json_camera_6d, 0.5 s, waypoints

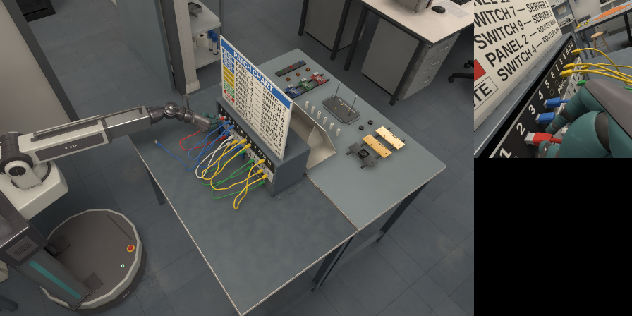R -85 -182 1617, 75 -14 65, 56 67 -49, 0, tips 15 37 121, 16 60 122, 7 32 75, -8 29 68, -17 30 59. Base. Camera 1400, 0 -59 -80
{"arm": {"position": [-0.085, -0.182, 1.617], "rotation": [0.364, -0.732, -0.577, 0.559, 0.667, -0.494], "gripper": 0.000, "thumb": [0.015, 0.037, 0.121], "index": [0.016, 0.060, 0.122], "middle": [0.007, 0.032, 0.075], "ring": [-0.008, 0.029, 0.068], "little": [-0.017, 0.030, 0.059]}, "base": [0.000, 0.000, 0.000]}

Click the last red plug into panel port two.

{"arm": {"position": [-0.084, -0.185, 1.618], "rotation": [0.386, -0.699, -0.602, 0.544, 0.699, -0.464], "gripper": 0.000, "thumb": [0.022, 0.078, 0.095], "index": [0.025, 0.017, 0.097], "middle": [0.007, 0.032, 0.071], "ring": [-0.008, 0.029, 0.063], "little": [-0.017, 0.031, 0.058]}, "base": [0.000, 0.000, 0.000]}
